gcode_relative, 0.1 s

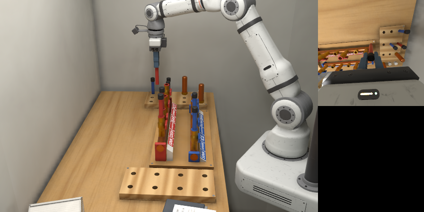R 658 -16 248, 0 0 -100, 54 -84 0, 19. Base. Camera -246 1136 749, 55 -71 -43, -80 -61 -2

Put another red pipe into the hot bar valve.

G91 G1 X-17.9 Y15.2 Z7.7 A0.0 B0.0 C0.0 S0.0
